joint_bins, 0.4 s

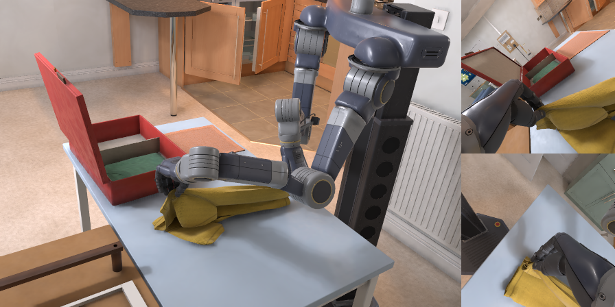R joints -66 23 5 98 11 -109 -46, 219 126 75, 13 -32 -94, -34 88 -34, 0, tips 13 42 125, 22 52 126, 2 53 127, -13 47 121, -28 49 109. L joints 33 45 -25 65 69 -92 -70, 569 210 136, 9 -25 -96, -35 90 -27, 0, tips 15 -37 125, 20 -52 126, 5 -52 125, -13 -47 122, -28 -49 109. Torso joints 583. Base. Camera 654 1175 776, -20 -86 -48, -98 19 6

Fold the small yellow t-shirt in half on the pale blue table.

124 132 122 115 119 131 133 0 128 128 128 128 128 128 128 128 128 128 128 128 128 128 128 135 123 133 117 134 127 107 0 128 128 128 128 128 128 128 128 128 128 128 128 128 128 128 128 128 128 128
